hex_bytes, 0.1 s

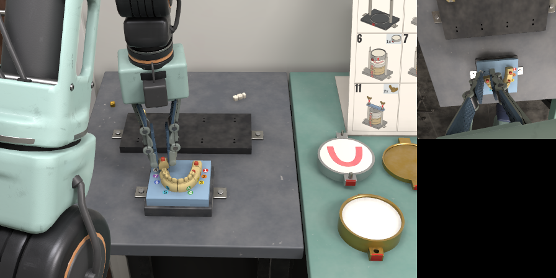R -92 627 706, 1 100 0, 99 -1 14, 15. Base. Camera 701, -2 65 76, 100 3 0

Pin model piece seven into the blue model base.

7F380080D800800800F00800800800
